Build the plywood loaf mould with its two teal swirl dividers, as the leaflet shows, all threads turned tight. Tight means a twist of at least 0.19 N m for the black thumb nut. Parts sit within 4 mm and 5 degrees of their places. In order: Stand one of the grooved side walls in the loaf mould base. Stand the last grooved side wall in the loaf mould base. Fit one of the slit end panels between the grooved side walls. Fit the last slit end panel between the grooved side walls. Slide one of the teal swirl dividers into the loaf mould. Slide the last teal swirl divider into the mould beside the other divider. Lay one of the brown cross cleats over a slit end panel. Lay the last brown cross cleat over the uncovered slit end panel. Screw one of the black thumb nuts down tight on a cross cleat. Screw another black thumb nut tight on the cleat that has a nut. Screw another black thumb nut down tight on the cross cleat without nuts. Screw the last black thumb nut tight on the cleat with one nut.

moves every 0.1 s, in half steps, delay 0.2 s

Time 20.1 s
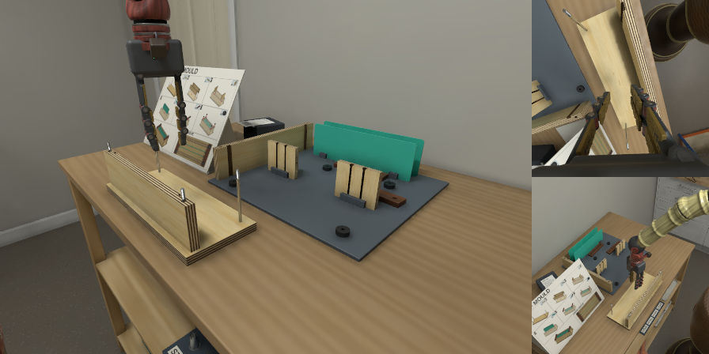C523 R452542400500600499408500462042e414397336

R583482586503566500500
R584484589501566498500
R585484590501566498500
R584484589502566497500
R578484580504560498500
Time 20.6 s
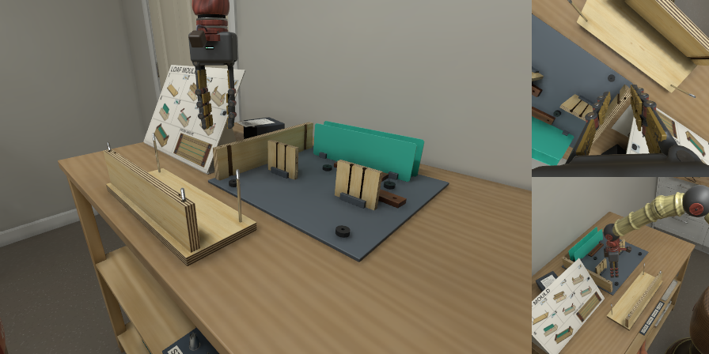C523 R475539423499600499402499522042e427410351

R566486566504550498500
R549488548503538500500
R529490531501526498500
R517492517501516498500
R508494509501508498500
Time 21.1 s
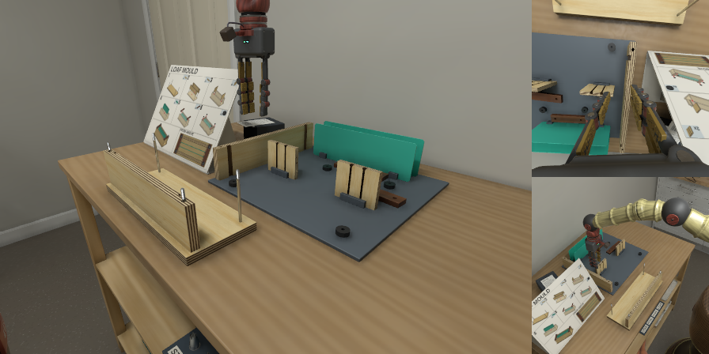C523 R494536443499600499425500566042e437426363

R505496504501504498500
R503496500
hold
hold
hold
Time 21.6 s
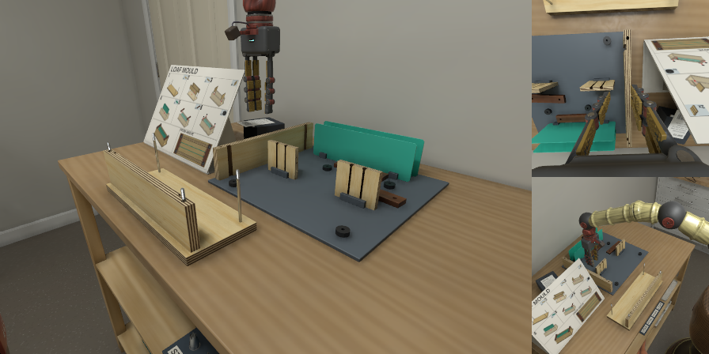C523 R497536447500600499431500572042e439430365

R505506511
R510516527
R517532545502500501500
R521540555
R517548545
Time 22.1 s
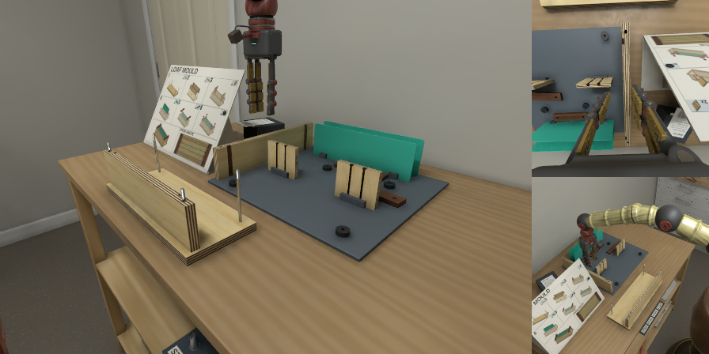C523 R498539451500600499431500572042e440434367

R509550524
R502552507
R500556497
R499558494
R501552496
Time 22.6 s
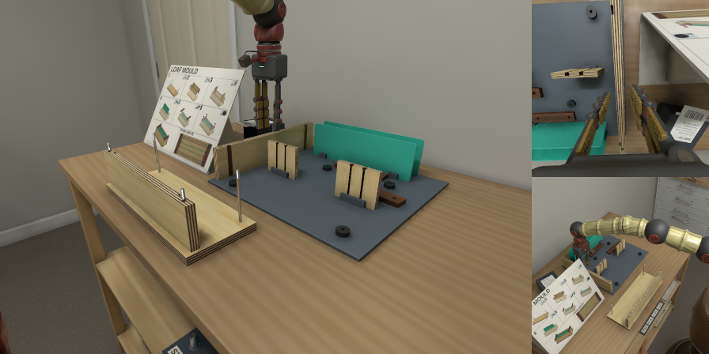C523 R502553460499600500431500572042e444452375

R500536497
R500520497
hold
hold
hold
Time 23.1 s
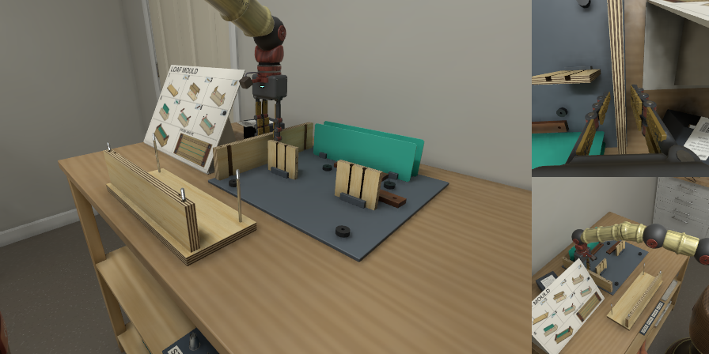C523 R502564460499600500431500572042e445459376

hold
R499498494
hold
R498496493
hold
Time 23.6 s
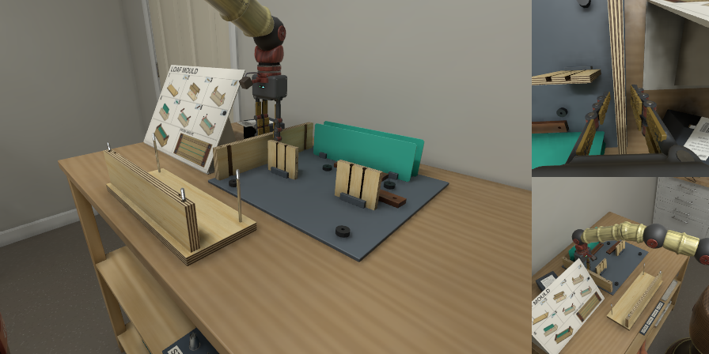C523 R502564460500600500431500572042e445459376

hold
hold
R498498496500500500460
R500496497500500500460
R498496496500500500460
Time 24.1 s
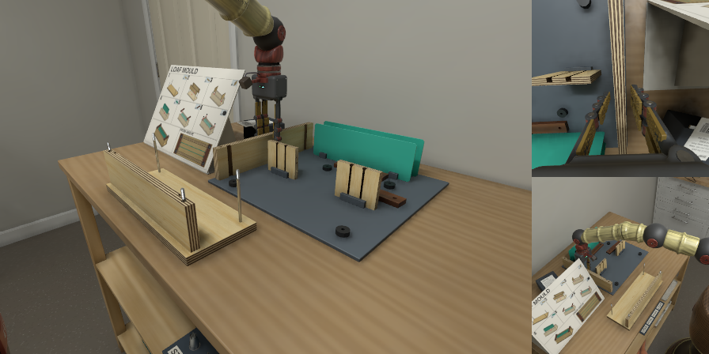C523 R502564459500600500431500572042e445459376

R499494494
hold
R499494494501500498463
hold
hold
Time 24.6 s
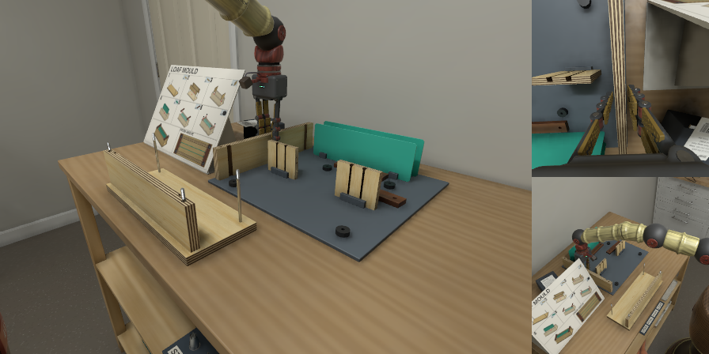C523 R502564459500600500431500572026e445459376

hold
hold
hold
hold
R498474496
R498446496
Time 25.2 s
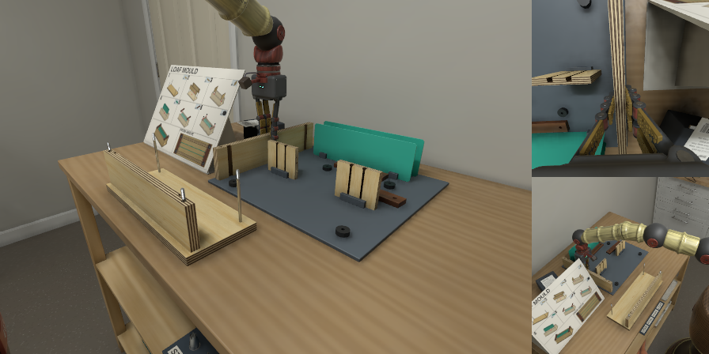C523 R502564459500600500431500572018e445458376

R500404497
R499376494
R496374492500502500500
R491390489499504502500
R479426477499516502500
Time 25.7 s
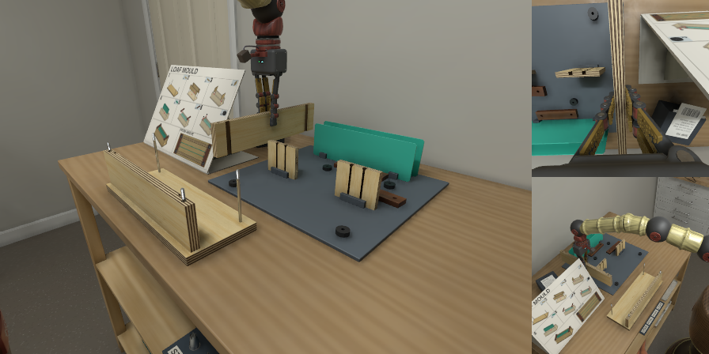C523 R502545459500600500431500572018e443449374

R463456463500528500500
R441474442500544500500
R424476427500556500500
R414478417499562502500
R413482419500564503500
